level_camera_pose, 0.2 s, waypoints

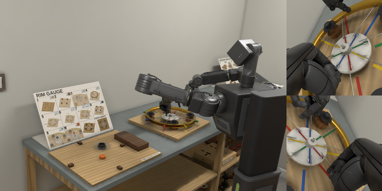R 285 682 1921, 2 100 0, -100 2 9, 0, tips 18 38 68, 15 41 105, 5 36 62, -8 34 56, -18 31 46. L 189 704 1804, 0 100 -2, 9 -2 -100, 0, tips 20 -39 69, 14 -43 105, 5 -37 62, -9 -34 56, -18 -32 46. Base. Camera 787, 2 31 95, 100 -7 0
R571671730502600500400502509000t500500500i500500500m500500500r500500500l500500500 L547676701500600498509498400000t500500500i500500500m500500500r500500500l500500500 B500500500

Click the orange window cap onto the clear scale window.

L543671700500600497508497400000t500499499m500500501
